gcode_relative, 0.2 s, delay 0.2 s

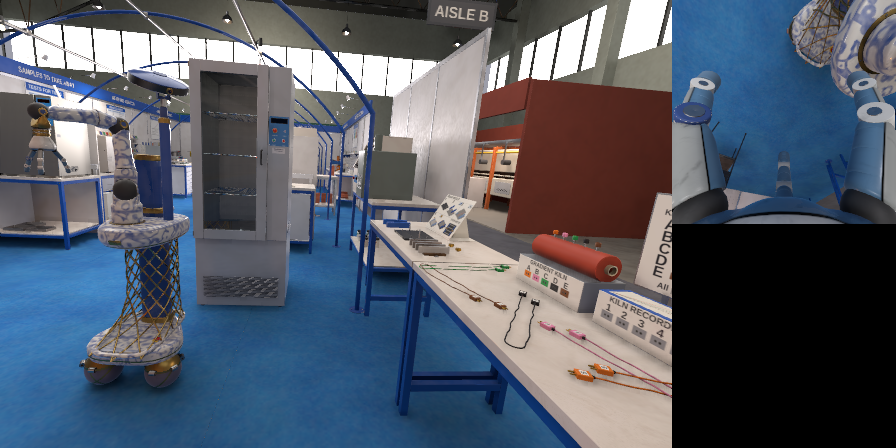R 255 -225 1193, 0 0 -100, 0 100 0, 142, tips 0 -82 147, 71 41 147, -71 41 147. Base. Camera 1705 1059 1325, -98 2 -20, 1 100 6

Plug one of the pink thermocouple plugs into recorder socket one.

M100 (base) 39.4 51.1 0.5
